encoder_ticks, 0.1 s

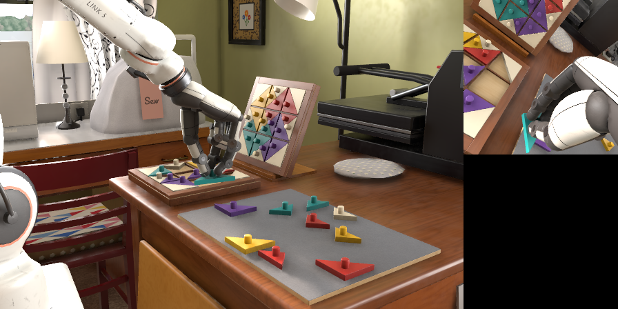R joints -35 -9 127 -44 36 44, 495 246 94, 2 0 -100, 99 12 2, 0, tips 22 55 176, 34 74 178, 9 79 177, -14 60 79, -31 60 72. Torso joints 370. Camera 89 -664 371, 44 87 -24, 89 -45 0
1650,1950,3498,1544,2459,2554,0,22,55,176,34,74,178,9,79,177,-14,60,79,-31,60,72,370

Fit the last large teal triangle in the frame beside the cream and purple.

1548,2014,3432,1416,2595,2750,0,22,64,174,33,71,177,8,74,175,-15,61,79,-31,60,72,370
